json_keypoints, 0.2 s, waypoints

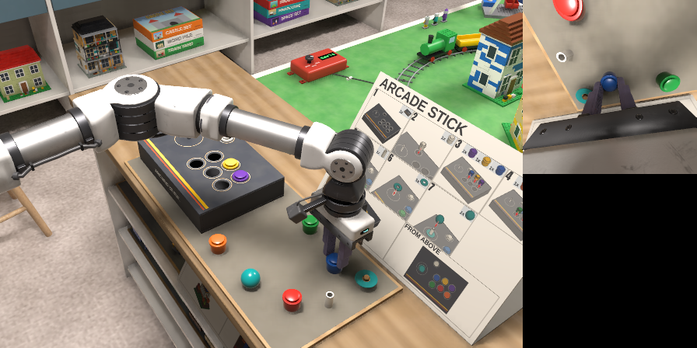R 784 -326 47, 0 0 -100, 14 99 -1, 27. Camera 252 -716 773, 51 57 -64, 74 -67 0
{"arm": {"points": [784.6, -325.3, 167.1, 780.9, -349.0, 47.2, 787.2, -302.6, 47.0]}}

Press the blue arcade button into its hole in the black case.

{"arm": {"points": [784.6, -325.4, 166.0, 782.6, -336.2, 46.1, 785.4, -315.9, 46.0]}}
